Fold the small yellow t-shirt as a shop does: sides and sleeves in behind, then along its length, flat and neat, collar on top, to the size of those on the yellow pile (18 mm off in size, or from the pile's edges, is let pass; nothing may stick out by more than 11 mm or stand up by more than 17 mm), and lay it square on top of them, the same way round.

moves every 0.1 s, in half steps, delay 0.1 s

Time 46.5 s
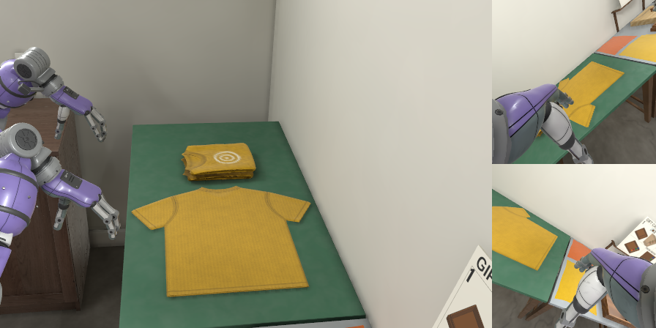C530 R422677480500600500600500498096t515488623i521606624m504606625r487607622e386674421 L393679584500600500400500502096t515512623i521394624m504394625r487393622e320682609

hold
B502502501
B507506503
B514512506
B521519509
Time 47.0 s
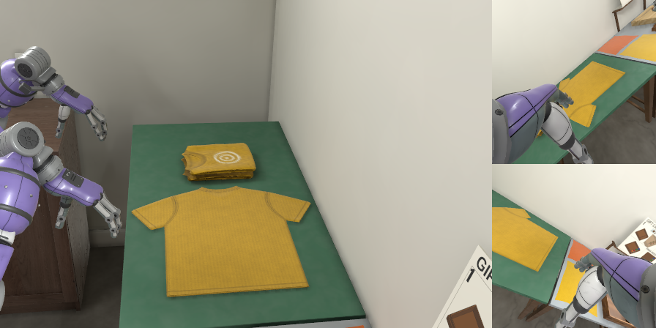C530 R424677482500600500600500499096t515488623i521606624m504606625r487607622e387674422 L394679586500600500400500501096t515512623i521394624m504394625r487393622e321682610

B527525512
B533529515
B536533516
B539535517
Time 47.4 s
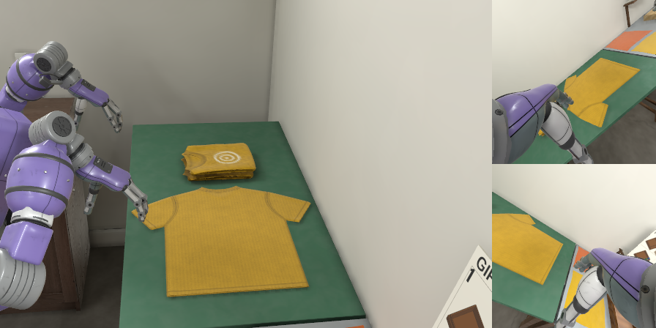C530 R436677498500600500600500502096t515488623i521606624m504606625r487607622e400674435 L402679600500600500400500498096t515512623i521394624m504394625r487393622e328682620

B540537518
B541537519
B540536518
B538535517
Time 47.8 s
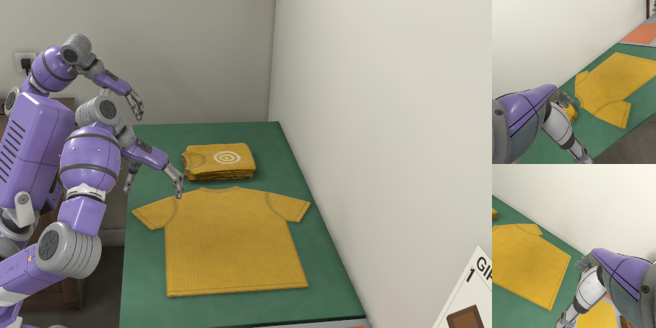C530 R453677521500600500600500508096t515488623i521606624m504606625r487607622e420674456 L414679621500600500400500492096t515512623i521394624m504394625r487393622e338682636

B535532516
B530527514
B525522512
B519517508
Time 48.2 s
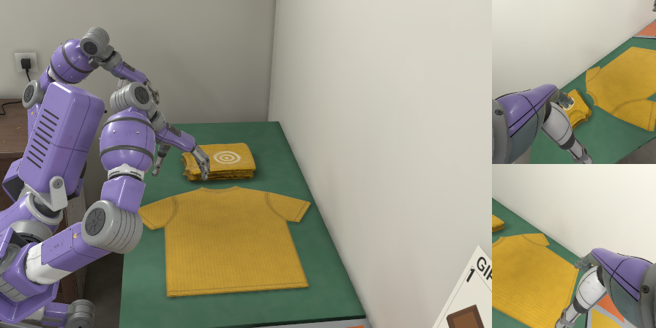C530 R466677540500600500599500512096t515488623i521606624m504606625r487607622e437674475 L423679639500600500401500488096t515512623i521394624m504394625r487393622e346682651

B512511505
hold
hold
hold
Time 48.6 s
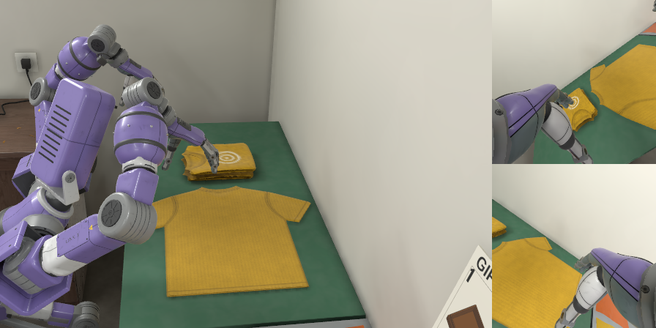C530 R470678547500600500599500513096t515488623i521606624m504606625r487607622e443674482 L425680644500600500401500487096t515512623i521394624m504394625r487393622e349682657

hold
hold
hold
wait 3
R500502500 L500502500
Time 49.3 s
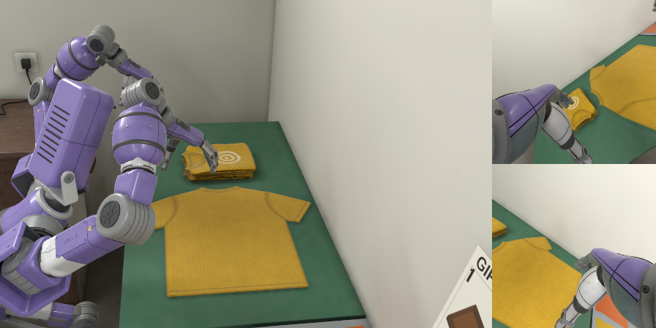C530 R470677546500600500599500513096t515488623i521606624m504606625r487607622e443674482 L425679644500600500401500487096t515512623i521394624m504394625r487393622e349682657

Re500496496 Le497498505
hold
Re501492494 Le496494507
Re502492492 Le498494508
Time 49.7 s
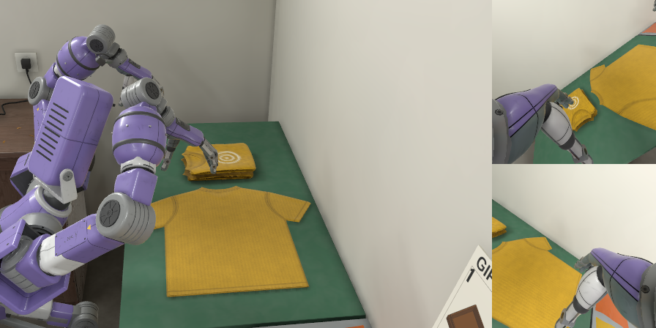C530 R470677546500600500599500513096t515488623i521606624m504606625r487607622e443673481 L425679644500600500401500487096t515512623i521394624m504394625r487393622e349681658

Re500488491 Le495492509
Re500490491 Le497494510
Re500488491 Le497494510
Re500488491 Le497492510
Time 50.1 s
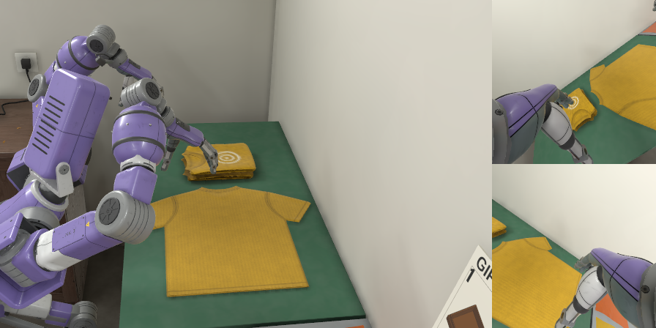C530 R470678546500600500599500513096t515488623i521606624m504606625r487607622e443671480 L425679644500600500401500487096t515512623i521394624m504394625r487393622e348680660

Re500486491 Le496492512
Re501486489 Le496492512
Re499484488 Le498494513
Re499484488 Le501496512
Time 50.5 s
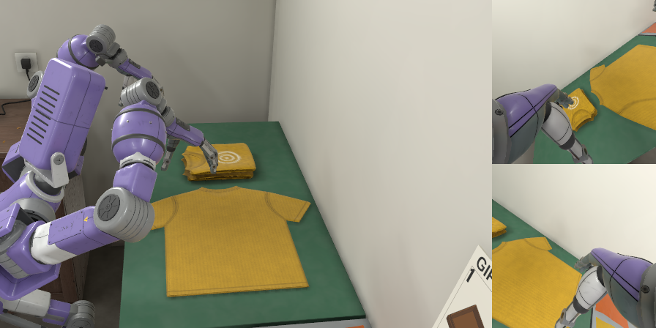C530 R470677546500600500599500513096t515488623i521606624m504606625r487607622e443668478 L425679644500600500401500487096t515512623i521394624m504394625r487393622e347679662

R502502501e498482490 Le501496512
Re498482490 Le503496513
Re499482488 Le504500513
Re498482490 Le509504513
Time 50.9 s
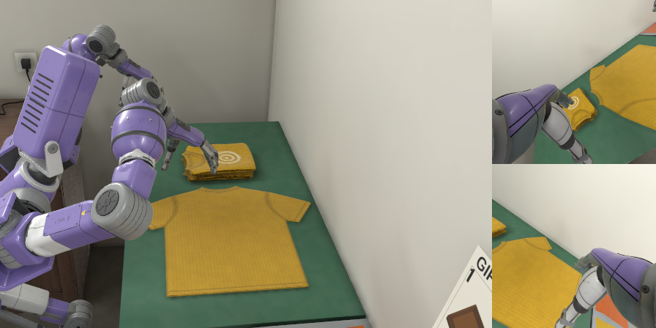C530 R470678546500600500599500513096t515488623i521606624m504606625r487607622e443664476 L425679644500600500401500487096t515512623i521394624m504394625r487393622e347678664

Re498480490 Le513506514
R500500500e498482490 L500502500e520512514
Re498480490 Le533526515
Re497482492 Le554540512
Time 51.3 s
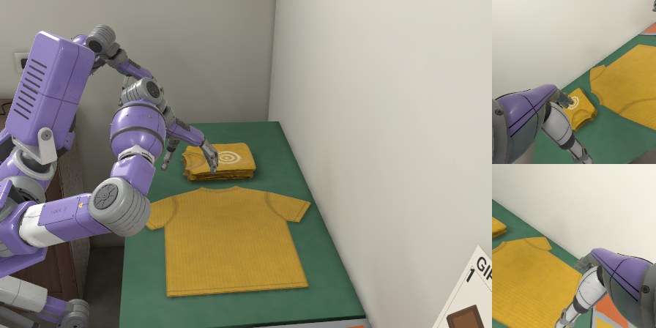C530 R470678546500600500599500513096t515488623i521606624m504606625r487607622e442660474 L425680644500600500401500487096t515512623i521394624m504394625r487393622e350679667

Re497482492 Le571550507
Re497482492 Le563542501
Re497482492 L500500500e541526494
Re499484493 Le522512493
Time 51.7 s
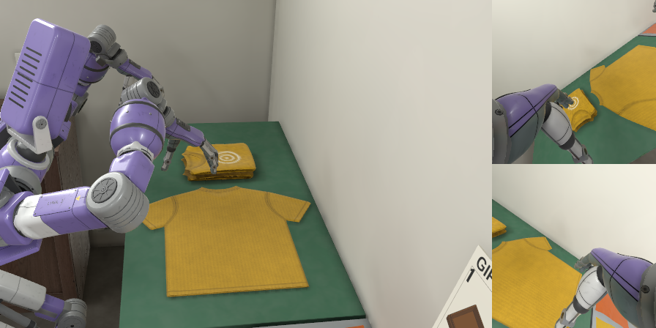C530 R470678546500600500599500513096t515488623i521606624m504606625r487607622e442656472 L425680644500600500401500487096t515512623i521394624m504394625r487393622e363689669

Re498484495 Le507504495
Re498484495 Le500502496
Re498486495 Le497498496
Re498486495 Le496498494
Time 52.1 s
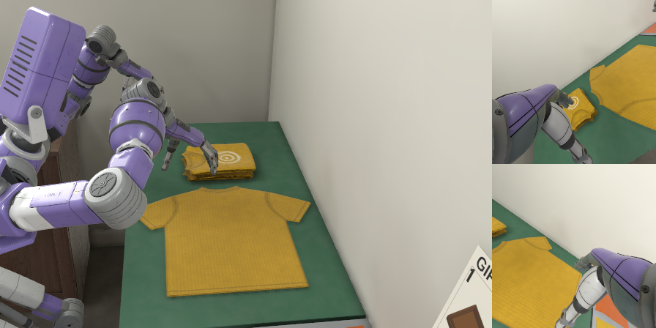C530 R470678546500600500599500513096t515488623i521606624m504606625r487607622e441653471 L425680644500600500401500487096t515512623i521394624m504394625r487393622e366691668

Re500488496 Le496500494
R500498500 L500498500
Re497490496 Le497500496
Re497488496 Le497498496
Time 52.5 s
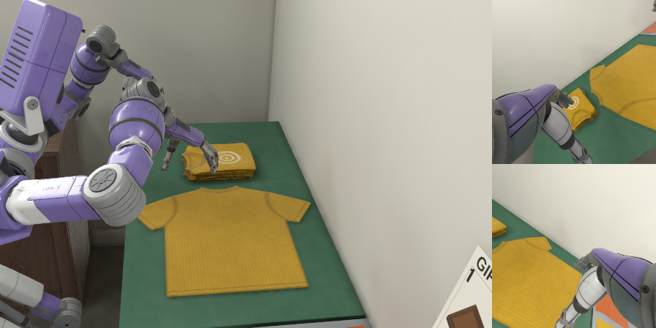C530 R470678546500600500599500513096t515488623i521606624m504606625r487607622e441650470 L425680644500600500401500487096t515512623i521394624m504394625r487393622e365691666

R500496500e499488497 Le498498495
Re499494497
R500498500
Re498496499 Le498498499
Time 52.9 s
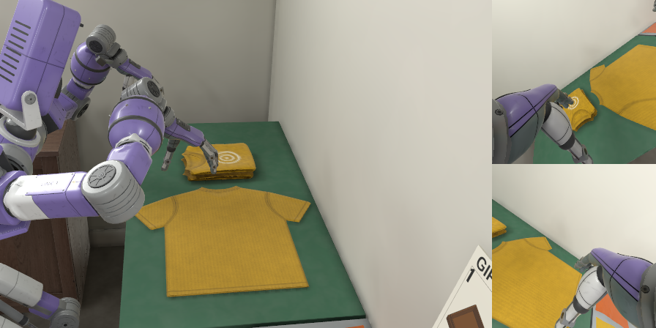C530 R470678546500600500599500513096t515488623i521606624m504606625r487607622e441648469 L425680644500600500401500487096t515512623i521394624m504394625r487393622e365691666

hold
hold
hold
hold
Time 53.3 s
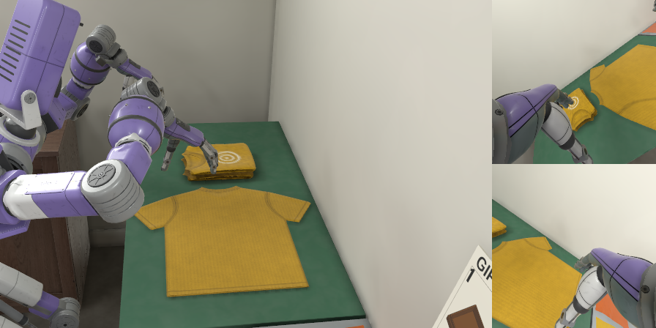C530 R470678546500600500599500513096t515488623i521606624m504606625r487607622e441648469 L425679644500600500401500487096t515512623i521394624m504394625r487393622e364691665

hold
R497500501502500501500
R495506502503500504500
R489512503504498509500e500504496
R483518507508496515500e498504490
R477524511513496522500e496502487
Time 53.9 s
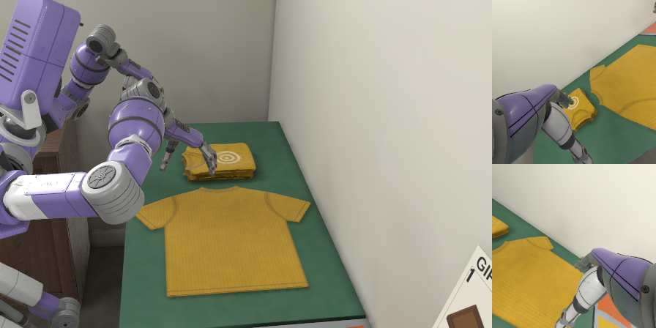C530 R468679547497600502599502514096t515488623i521606624m504606625r487607622e441649469 L425679644500600500401500487096t515512623i521394624m504394625r487393622e364691665

R469528513518498527500e495506484
R461526514520498531500e495512479
R453526517524498537500e494514477
R445524519527500543500e492512476
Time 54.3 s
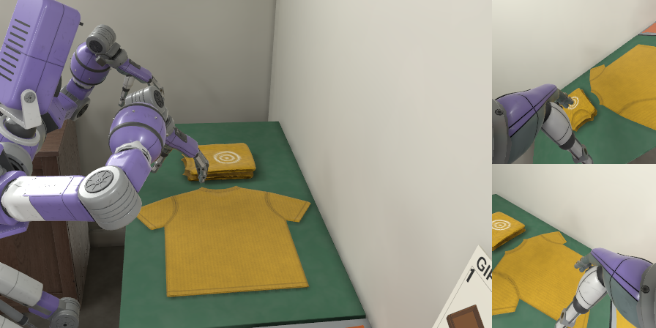C530 R463683549482598511597516517096t515488623i521606624m504606625r487607622e440650465 L425679644500600500401500487096t515512623i521394624m504394625r487393622e364691665

R442518522531504549500e492516476
R438508525535508554500e490520468
R438496525539512560500e488522467
R443482525542518564500e483518462
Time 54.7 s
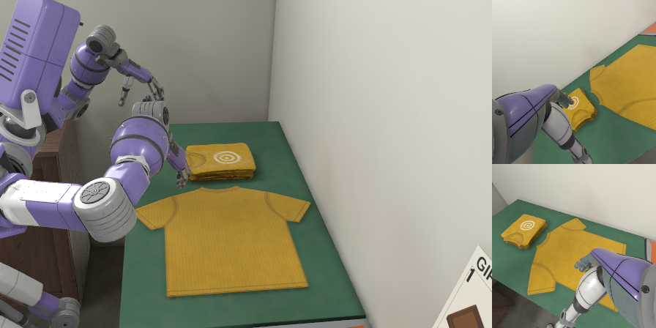C530 R450687554453583530588542522096t515488623i521606624m504606625r487607622e438653460 L425679644500600500401500487096t515512623i521394624m504394625r487393622e364691665

R449468526545524570500e482522461
R463454524547530576500e480524460 Le500498500
R484442519545536579500e477524461
R506434514546544586500e476526459
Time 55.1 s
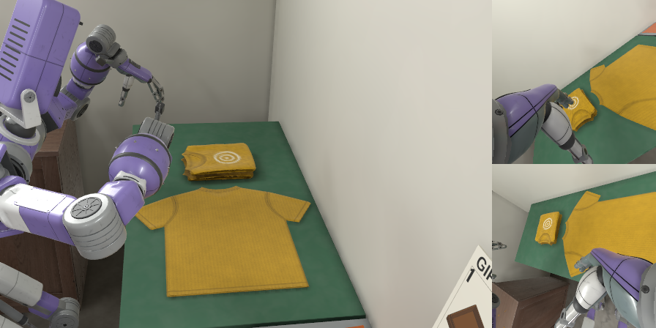C530 R437679562429533562560574530096t515488623i521606624m504606625r487607622e435657452 L425679644500600500401500487096t515512623i521394624m504394625r487393622e364691665

R533432506545550588500e473524460
R563438492543556592500e471524460
R591450477539562594500e467524459
R611466462538566598500e466524460
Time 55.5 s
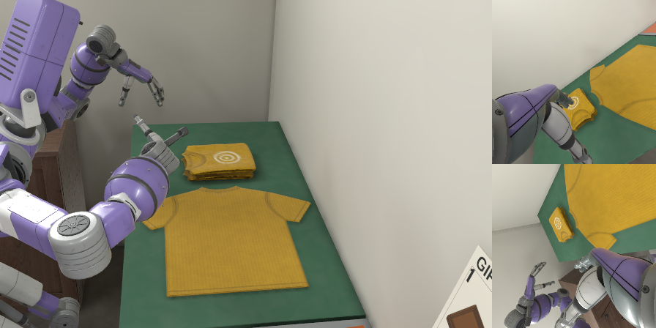C530 R443663564455470584520588542096t515488623i521606624m504606625r487607622e429662444 L425679644500600500401500487096t515512623i521394624m504394625r487393622e364691665

R623484453536568601500e471520469
R627496448535568608500e478518477
R619502455537566613500
R594506469538558611500
